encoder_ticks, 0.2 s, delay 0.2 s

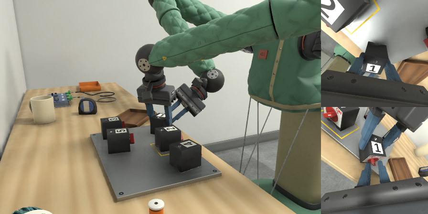R joints 115 4 -127 116 40 -74 75, 723 149 844, 84 5 -55, 48 -56 68, 20. L joints 108 42 -117 100 117 -73 89, 768 184 852, -20 -17 -97, 65 -76 0, 50. Torso joints 532. Camera 1074 946 1130, -36 -89 -27, -93 38 -2
3351,2088,603,3370,2503,1206,2897,20,3280,2522,712,3181,3375,1221,3061,50,532

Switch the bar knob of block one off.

3391,2094,627,3420,2538,1184,2904,20,3292,2503,714,3175,3389,1219,3071,40,532
